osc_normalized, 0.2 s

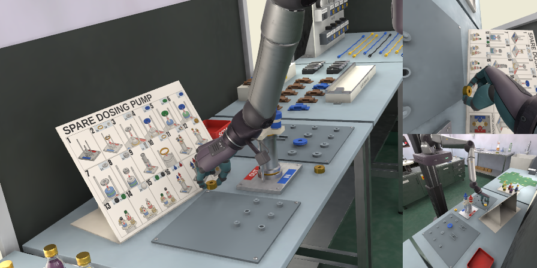R 583 152 846, 35 -35 -87, 71 71 0, 12, tips 16 28 124, 15 65 125, 7 45 62, -10 43 56, -22 42 51. Base. Camera -13 1119 1369, 50 -80 -32, -86 -49 -13

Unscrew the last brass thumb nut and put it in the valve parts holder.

[0.000, 0.002, -0.060, 0.000, 0.000, 0.000, 1.00, 0.000, 0.000, 0.000, 0.000, 0.000, 0.000, 0.000, 0.000, 0.000, 0.000, 0.000, 0.000, 0.000, 0.000, 0.000, 0.000, 0.000, 0.000]
